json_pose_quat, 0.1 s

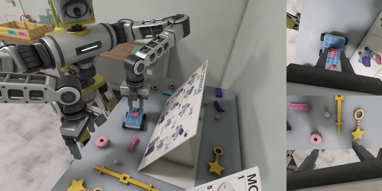R 358 -210 112, 0 0 -100, 57 -82 0, 98. L 335 43 82, 0 0 -100, 84 54 0, 34. Base. Camera 744 -332 574, -55 57 -61, 72 70 0
{"right": {"position": [0.358, -0.210, 0.112], "rotation": [0.000, -0.954, -0.301, 0.000], "gripper": 0.098}, "left": {"position": [0.335, 0.043, 0.082], "rotation": [0.000, -0.478, -0.878, 0.001], "gripper": 0.034}, "base": [0.000, 0.000, 0.000]}

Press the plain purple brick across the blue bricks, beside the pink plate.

{"left": {"position": [0.332, 0.084, 0.096], "rotation": [0.000, -0.533, -0.846, 0.000]}}
